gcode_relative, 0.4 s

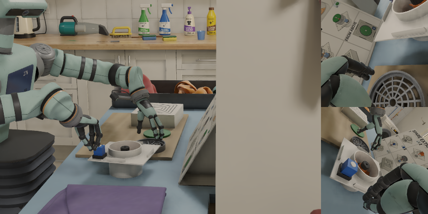R 475 -288 929, 9 15 -98, 49 85 18, 0, tips 12 37 104, 19 44 105, 4 43 105. L 558 42 864, 0 0 -100, -80 60 0, 81, tips 12 11 103, 17 -89 104, 3 -90 105. Base. Camera 953 -1605 1400, -20 95 -25, 98 20 -2

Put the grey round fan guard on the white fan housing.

T1 G91 G1 X-0.8 Y-0.5 Z-1.3 A0.0 B0.0 C0.0 S0.2
T2 G91 G1 X0.7 Y1.2 Z-2.4 A0.0 B0.0 C0.3 S80.6
